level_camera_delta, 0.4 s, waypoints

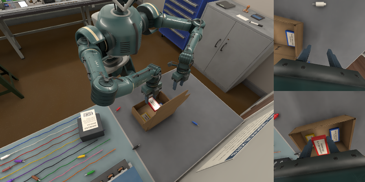R 144 702 476, 9 98 -15, 82 1 57, 47. L 327 695 586, 9 99 -11, 81 -1 59, 54. Base. Camera 813, 7 79 60, 100 -9 0

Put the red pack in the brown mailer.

R509501507500499499499 L500500500 B500500500
